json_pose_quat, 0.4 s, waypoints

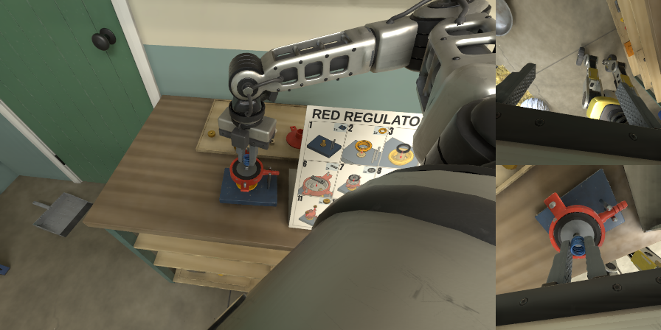R 368 -279 934, 0 0 -100, -90 -44 0, 18. L 292 278 1247, 0 0 -100, 0 -100 0, 110. Base. Head -41 51. Camera 98 -50 1342, 48 -41 -77, -65 -76 0
{"right": {"position": [0.368, -0.279, 0.934], "rotation": [0.000, 0.847, -0.531, -0.002], "gripper": 0.018}, "left": {"position": [0.292, 0.278, 1.247], "rotation": [0.000, -1.000, 0.000, 0.000], "gripper": 0.110}, "base": [0.000, 0.000, 0.000], "head": [-0.708, 0.886]}

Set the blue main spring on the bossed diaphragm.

{"right": {"position": [0.369, -0.277, 0.924], "gripper": 0.010}}
